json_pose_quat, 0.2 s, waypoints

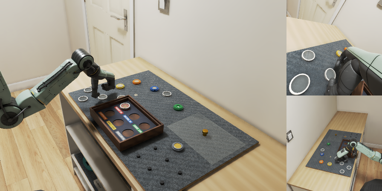R 534 -1 37, 0 0 -100, 97 26 0, 28, tips 22 24 129, 22 88 131, 8 52 89, -14 48 80. Base. Camera -33 -903 674, 58 62 -52, 74 -67 1
{"arm": {"position": [0.534, -0.001, 0.037], "rotation": [0.001, -0.608, -0.794, 0.001], "gripper": 0.028, "thumb": [0.022, 0.024, 0.129], "index": [0.022, 0.088, 0.131], "middle": [0.008, 0.052, 0.089], "ring": [-0.014, 0.048, 0.080]}, "base": [0.000, 0.000, 0.000]}

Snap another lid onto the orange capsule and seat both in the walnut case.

{"arm": {"position": [0.534, 0.000, 0.036], "rotation": [0.001, -0.608, -0.794, 0.000], "gripper": 0.027, "index": [0.022, 0.089, 0.131], "ring": [-0.014, 0.048, 0.079]}}
